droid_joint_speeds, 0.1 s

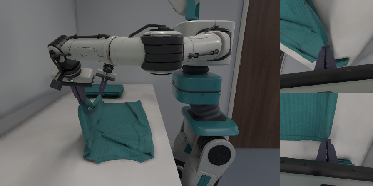R joints 98 52 -118 89 -96 53 -53, 577 -325 72, 31 2 -95, 95 6 32, 3. L joints 85 52 -85 84 119 -70 -66, 531 177 184, 4 -61 -79, 100 -1 6, 3. Torso joints 379. Base. Camera 295 856 399, 1 -97 -26, -100 -1 1

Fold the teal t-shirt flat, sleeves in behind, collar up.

[-0.01, -0.02, 0.01, -0.04, 0.04, 0.02, -0.04, 1.00, 0.00, -0.03, 0.01, -0.04, 0.00, -0.02, 0.00, 0.99, 0.000, 0.000, 0.000, 0.00]
